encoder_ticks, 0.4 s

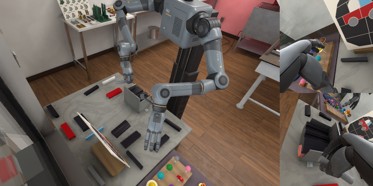R joints 65 52 -97 117 53 -27 14, 434 15 140, 1 0 -100, 20 98 0, 14, tips 17 31 123, 25 62 125, 6 62 124, -14 43 56. L joints 2 46 -10 101 9 -79 68, 536 480 176, 0 5 -100, -64 -77 -4, 96, tips 17 29 114, 31 -121 114, 6 -123 115, -20 -122 111. Torso joints 855. Base. Camera 814 800 854, -38 -62 -69, -88 47 6
2787,2643,944,3384,2650,1736,2211,14,17,31,123,25,62,125,6,62,124,-14,43,56,2073,2567,1935,3202,2146,1151,2822,96,17,29,114,31,-121,114,6,-123,115,-20,-122,111,855,0,0,2048

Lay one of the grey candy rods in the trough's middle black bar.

2818,2564,902,3439,2671,1713,2130,1,22,59,111,24,47,119,6,49,117,-13,43,56,2074,2567,1935,3200,2146,1152,2821,96,17,29,115,31,-121,114,6,-123,115,-19,-123,111,855,0,0,2048
